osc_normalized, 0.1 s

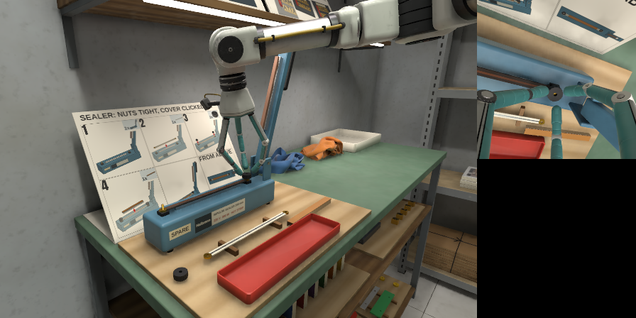R 639 -335 117, -1 -21 -98, -23 -95 20, 25, tips 0 -19 199, 16 9 199, -17 10 199. Camera 198 204 342, 63 -73 -28, -76 -65 0

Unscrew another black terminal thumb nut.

[-0.001, 0.004, -0.018, 0.000, 0.000, 0.000, 0.66, 0.000, 0.000, 0.000, 0.000, 0.000, 0.000, 0.000, 0.000, 0.000]
